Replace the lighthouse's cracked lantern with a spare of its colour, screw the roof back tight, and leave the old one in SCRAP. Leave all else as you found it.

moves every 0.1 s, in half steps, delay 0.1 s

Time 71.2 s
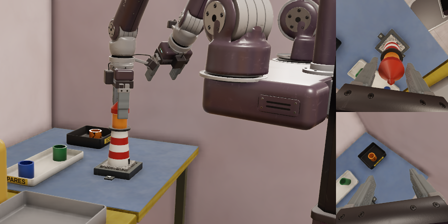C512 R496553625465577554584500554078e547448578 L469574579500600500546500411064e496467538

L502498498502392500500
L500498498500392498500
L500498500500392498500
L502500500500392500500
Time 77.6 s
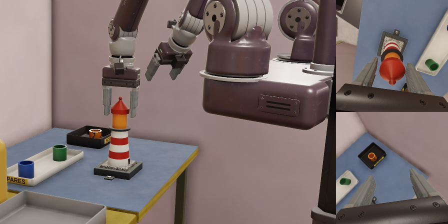C512 R496553625465577554584500554078e547449578 L469574579500600500400500498063e496467538

L502500498500392500500
L502500500502392500500
L502498500502392500500
L502498498502392498500
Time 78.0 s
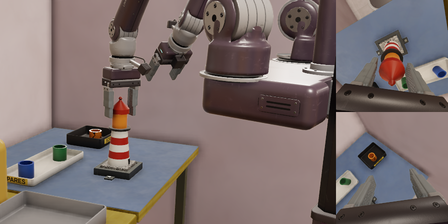C512 R496553625465577554584500554078e547449578 L470575579500600500432500426063e496467538

L502498498502392498500
L500498498500392500500
L500498498500390500500
L502498498502392500500
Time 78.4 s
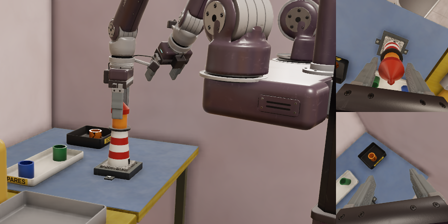C512 R496553625465577554584500554078e547449578 L469575579500600500507500400063e496467538

L502498498502392500500
L502498498500392500500
L502498498500392500500
L502498498502392500500
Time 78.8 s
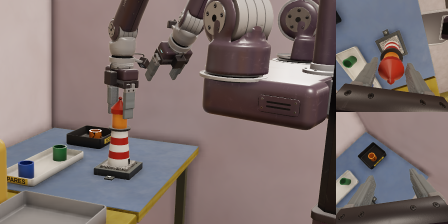C512 R496553625465577554584500554078e547449578 L470575579500600500570500429063e496467538

L502498498502392500500
L502498498500390500500
L502498500500394500500
L500498500502416500500
